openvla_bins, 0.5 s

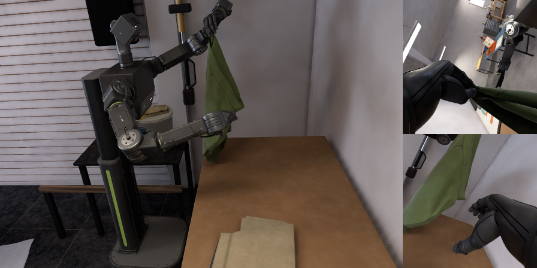R 95 -32 1258, 16 51 85, 39 -82 42, 70, tips 12 -2 105, 18 80 105, 3 81 105, -10 81 102, -23 81 89. L 45 -433 1351, 12 96 -25, 74 9 67, 0, tips 14 -39 102, 16 -48 106, 4 -43 104, -10 -41 102, -23 -42 92. Base. Camera 888, -8 -90 -43

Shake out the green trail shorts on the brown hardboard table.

129 126 125 121 109 136 232 129 127 128 128 129 128 128 130 128 128 129 128 128 129 127 112 135 120 131 160 108 0 128 128 128 128 128 128 128 128 128 128 128 128 128 128 128 128 128 128
